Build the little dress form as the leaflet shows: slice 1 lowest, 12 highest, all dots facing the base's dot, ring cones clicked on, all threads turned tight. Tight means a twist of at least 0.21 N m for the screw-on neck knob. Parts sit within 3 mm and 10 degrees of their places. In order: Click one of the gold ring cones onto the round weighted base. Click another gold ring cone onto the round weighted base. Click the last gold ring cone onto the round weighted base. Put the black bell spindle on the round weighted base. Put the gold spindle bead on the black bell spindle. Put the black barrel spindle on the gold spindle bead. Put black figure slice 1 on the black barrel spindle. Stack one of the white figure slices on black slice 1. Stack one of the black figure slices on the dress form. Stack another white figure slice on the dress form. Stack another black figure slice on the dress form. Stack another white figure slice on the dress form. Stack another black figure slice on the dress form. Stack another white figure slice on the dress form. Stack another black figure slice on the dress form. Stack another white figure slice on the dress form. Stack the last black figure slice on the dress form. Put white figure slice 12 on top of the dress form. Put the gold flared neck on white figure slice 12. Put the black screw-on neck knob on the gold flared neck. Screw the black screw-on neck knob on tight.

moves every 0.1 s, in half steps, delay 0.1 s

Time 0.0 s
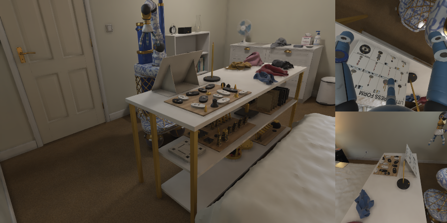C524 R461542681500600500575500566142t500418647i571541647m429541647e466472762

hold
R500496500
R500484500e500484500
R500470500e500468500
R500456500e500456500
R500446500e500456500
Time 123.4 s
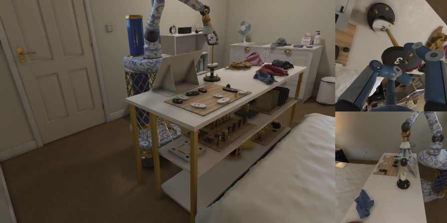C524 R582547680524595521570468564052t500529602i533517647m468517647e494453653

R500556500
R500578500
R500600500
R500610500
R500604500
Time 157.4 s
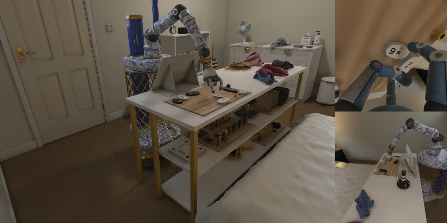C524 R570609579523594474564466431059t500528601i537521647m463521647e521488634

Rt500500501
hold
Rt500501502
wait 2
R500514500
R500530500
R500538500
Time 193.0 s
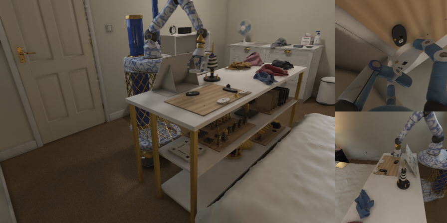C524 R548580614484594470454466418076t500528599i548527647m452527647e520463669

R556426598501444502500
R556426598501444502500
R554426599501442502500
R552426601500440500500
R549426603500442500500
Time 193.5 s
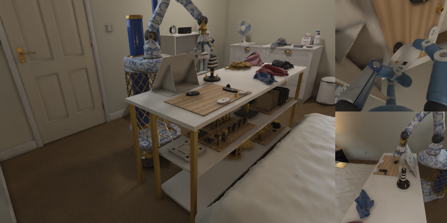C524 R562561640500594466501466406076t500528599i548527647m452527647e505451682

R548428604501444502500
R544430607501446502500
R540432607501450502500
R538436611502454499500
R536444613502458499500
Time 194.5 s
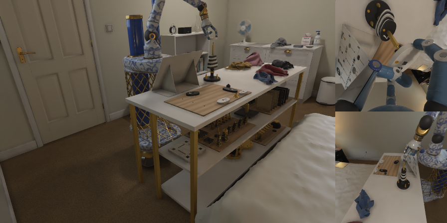C524 R582538691522594475564466431076t500528599i548527647m452527647e494447692

hold
hold
hold
R500500500
R500504500500502500500
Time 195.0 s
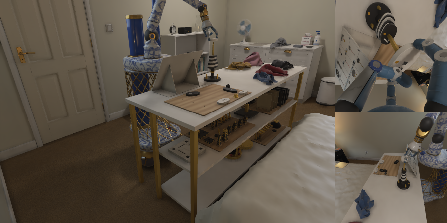C524 R583540692522594476565467431076t500528599i548527647m452527647e496447692

R500508500500504500500
R500512500498504501500
R500512500
R500512500
R500510500
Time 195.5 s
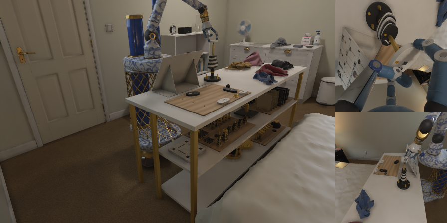C524 R583543692521594474563467430076t500527599i548527647m452527647e498448693

R500510500
R500512500
R497512500
R497512500
R500510500
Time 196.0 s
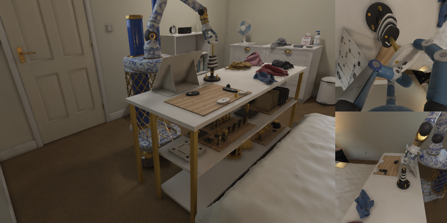C524 R583546692521594474563467430076t500528599i548527647m452527647e499448693

R500510500
R500512500
R500510500
hold
R499502498
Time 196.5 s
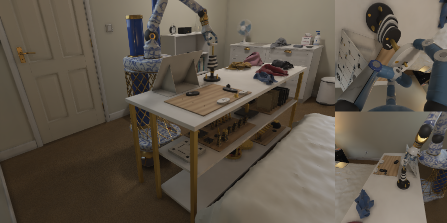C524 R583549692521594474563467430076t500528599i548527647m452527647e500449693

hold
hold
R500510500
R500524500
R500544500
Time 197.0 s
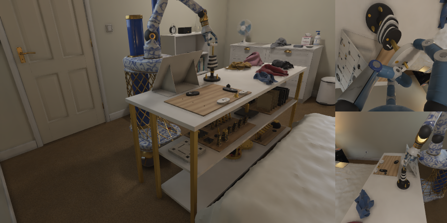C524 R583550692522594474563467430076t500528599i548527647m452527647e501449693

R500558500
R500566500
R499566498
R499552498
R500534500
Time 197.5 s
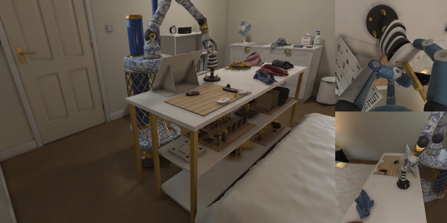C524 R583566692521594474563467430076t500528599i548527647m452527647e508453696

R499516498
hold
hold
hold
R500500500t500501504i509505500m491505500
Ri512507499m488507499
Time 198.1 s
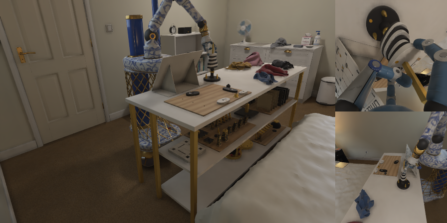C524 R583569692522594474563466430076t500528599i548527647m452527647e510454697

Ri513508498m487508498
Ri508505498m492505498
Ri499500500m501500500
Ri496498501m504498501
Rt500499498m505497501
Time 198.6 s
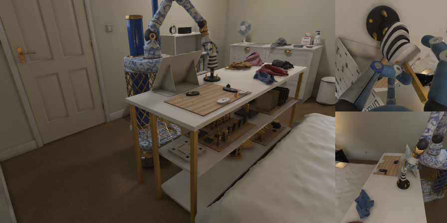C524 R583569692521594474563467430094t500529603i559534645m441534645e510455697

Ri497498501m503498501
hold
Rt500499497
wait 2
R492482509
R483460518
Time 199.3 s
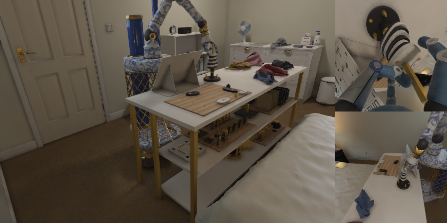C524 R583568692521594474563467430087t500527598i555531647m445532647e510455697

R481424512t500500501
R487396492t500501502
R491382462500502500500t500501501
R492386436500504500500t500500498
R488416410500518500500t500499498
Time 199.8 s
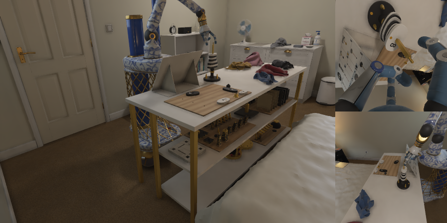C524 R579546690522594474563466430087t500528600i555531647m445532647e497448693

R483452393498534501500t500499498
R476498383497550500500t500499499
R468532379496562498500
R460556385494568499500
R458568394496570501500
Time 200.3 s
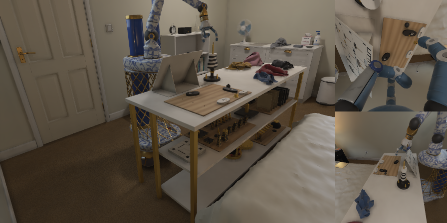C524 R573542661511594467531465411087t500526597i555531647m445532647e492446687

R460576400496572501500t500501501
R458580404494574499500
R458582407493574500500t500501502
R456584408494572502500
R455586409494572502500t500501502
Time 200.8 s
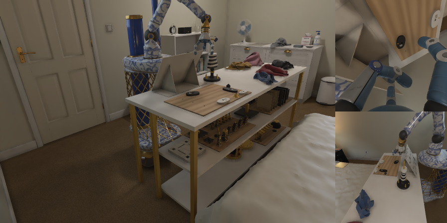C524 R561562636487592463471461413087t500528599i555531647m445532647e508452683

R454586407496570501500t500500501
R452586409496568501500t500499498
R452588406497564502500t500499498
R452592406497560502500t500499498
R458596407498556501500
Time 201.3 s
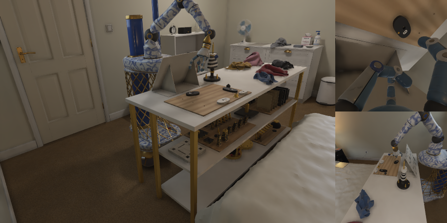C524 R549584612465590475427457447087t500527598i555531647m445532647e527469671

R468598417498544501500
R481596427497534500500
R494578452497520500500
R504556475499506498500t500501501
R507530490
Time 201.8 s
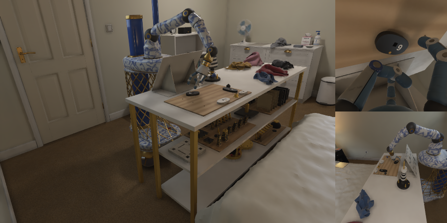C524 R543607594456589487415455474087t500527598i555531647m445532647e536494652

Rt500501502
Rt500501502
Rt500500501
Rt500499498
Rt500499498
Rt500499498i488494501m512493501
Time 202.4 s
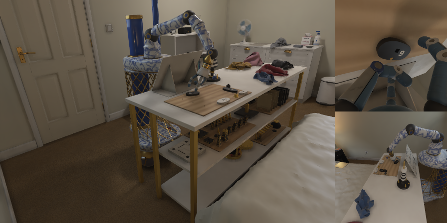C524 R544610593458589486415455473087t500527599i555531647m445532647e537497650

hold
Ri490494500m510494500
Ri495497499m505497499
hold
Rt500500501
hold
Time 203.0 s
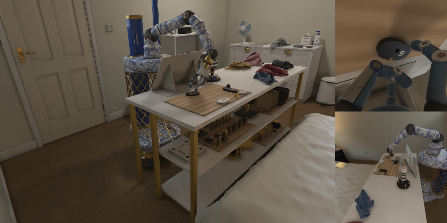C524 R544610594458589486415455473067t500527598i542524647m458524646e537497650

Rt500501502
Rt500501502
Rt500501502
Rt500501502
Rt500501502
Rt500500502
R500508500
R500522500
R500534500
R498538501
R498530501
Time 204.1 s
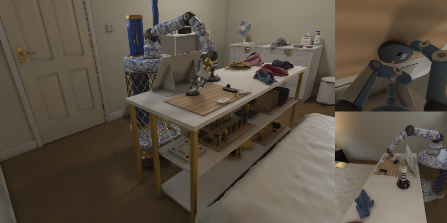C524 R544614593457589486415455473068t500528603i542524647m458524646e538500649

R500514500
hold
hold
hold
Ri490494500m510494500
hold
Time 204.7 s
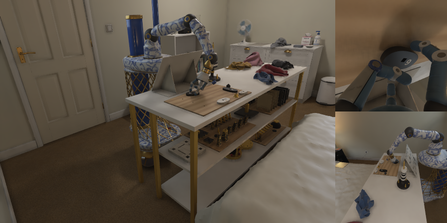C524 R544618594458589486415455473068t500528603i542524647m458524646e539503649

Ri490494500m510494500
Ri493496500m508496500
Ri490495500m510495500
Ri489496499m511495499
R500502500i487496498m513495498
Ri485496497m515496497
R500502500i484497497m515497497
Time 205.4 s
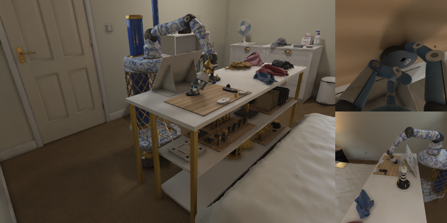C524 R543617593457589486415455473055t500528603i534518648m466518648e539503649

Ri484498497m516498497
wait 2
R501482502e493484498
R504458505
R516430521500498500500
R530412540500494500500
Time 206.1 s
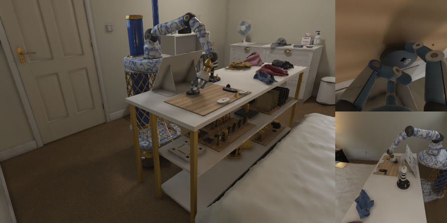C524 R544614594458590486415455473055t500528603i534519648m466519648e538499649

R544402559500490500500
R548402571501486502500
R552404581501482502500
R554406587501480502500
R554408589501478502500
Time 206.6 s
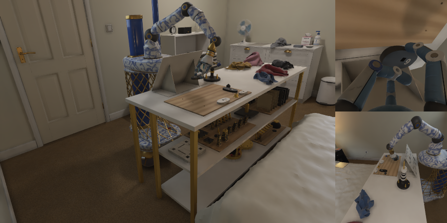C524 R554590609460590482418456464055t500528603i534519648m466519648e535482664

R552410591501476502500
R550412590501476502500
R548412591500476503500
R548414594500478503500
R544416597502480503500
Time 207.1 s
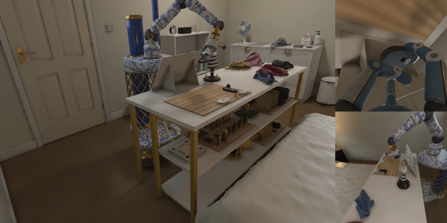C524 R568567632465590474427456447055t500528603i534519648m466519648e528468680

R542420601502484503500
R542424603501488502500
R544428607
R544434609501498502500
R546440613
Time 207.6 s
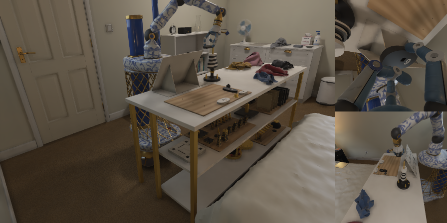C524 R579546658468590470435456438055t500528603i534519648m466519648e523464691

R547450614
R547472610
R541494599
R531516569500500500500
R519528538
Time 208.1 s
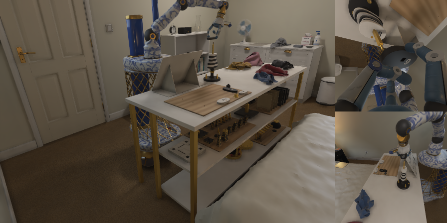C524 R591536687467590470436455438055t500528603i534519648m466519648e530473701

R506522515
hold
hold
hold
R502502499
R500506500499502498500
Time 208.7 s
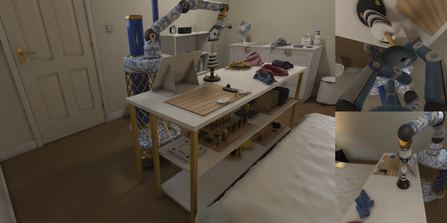C524 R593539692468590470435456438055t500528603i534519648m466519648e533477703

R500508500496502498500
R500510500496502498500
R500512500
R500512500
R500510500
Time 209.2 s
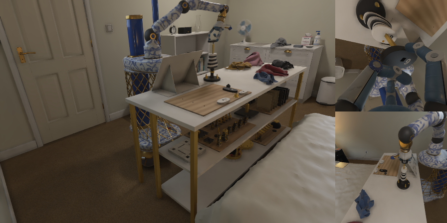C524 R593542692468589468434455440055t500528603i534519648m466519648e533477704

R500510500
R500510500
R497512500
R497512500
R500510500
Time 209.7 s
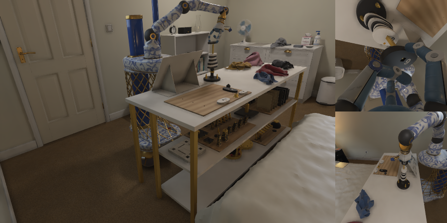C524 R593545692468589468434455440055t500528603i534519648m466519648e533477704

R500510500
R500512500
R500510500
R500506500
hold
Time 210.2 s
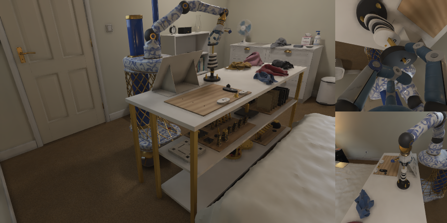C524 R593548692468589468434455440055t500528603i534519648m466519648e533478704

hold
hold
R500514500
R500532500
R500556500
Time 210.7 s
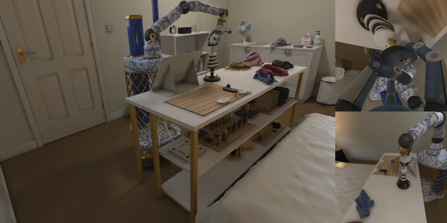C524 R593549692468589468434455440055t500528603i534519648m466519648e533478704

R500568500
R500562500
R498544501
R498522501
hold
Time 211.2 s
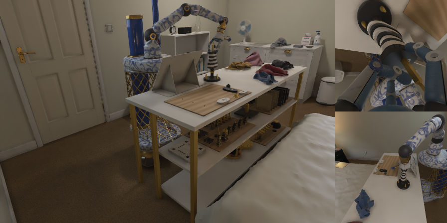C524 R593564692468589468434455440055t500528603i534519648m466519648e536482706

hold
Ri510506500m490506500
Ri513508501m487508501
Ri514508501m486508501
Ri514508500m486508500
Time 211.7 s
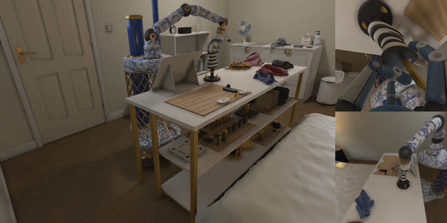C524 R593565692468589468434455440068t500528603i542524649m458524649e536483706

Ri514508499m486508499
Ri513508498m487508498
Ri511507498m489506498
Ri508505499m492505499
Ri505503499
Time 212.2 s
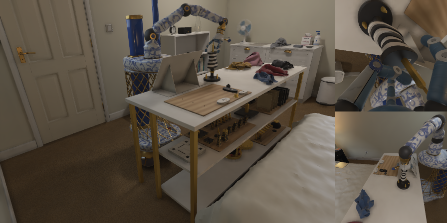C524 R593565692468589468434455440096t500528603i561535647m439535647e536483706

Rt500499497
Rt500499498
Rt500499498
R500496500t500499497
R509484506
R518466511
R519444498500496500500
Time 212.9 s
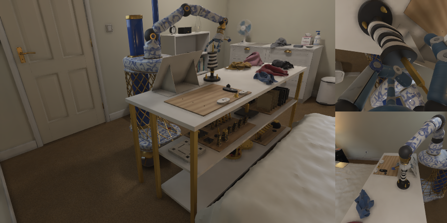C524 R594563692468589468434455440101t500527598i564537647m436537647e536483706

R511426474500492500500t500501501
R504428435502482499500
R498444400502474499500t500501502
R493466376502466499500
R488482367502462499500t500499498e467448445
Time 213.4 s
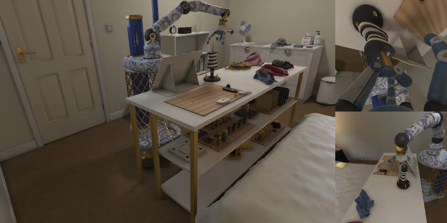C524 R596548681473590466442456432102t500527599i564537647m436537647e534477700

R483496363502456499500t500499498e463450443
R480506363502452499500t500499498e462454446
R477516365502448499500t500499498e461458447
R474526367502444499500t500500499
R472536369502442499500
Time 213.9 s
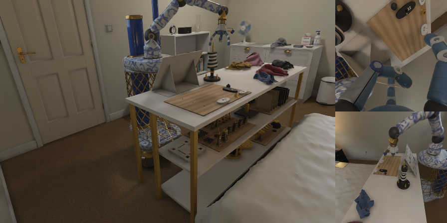C524 R593547646488591460473458413101t500527597i564537647m436537647e525465686

R470544373502444499500
R470554375502446499500t500500501
R468560377502448499500
R469564378503450500500t500500501
R469568381503454500500t500501502
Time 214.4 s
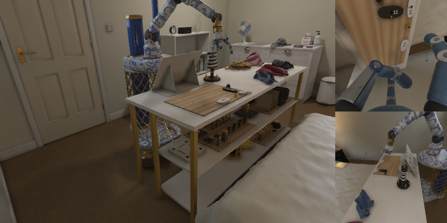C524 R586560613507592461518461410101t500527597i564537647m436537647e518462669

R469574384502458499500
R470578385502462499500
R470582390502466499500t500499498
R473588393502468499500
R475592396502474499500
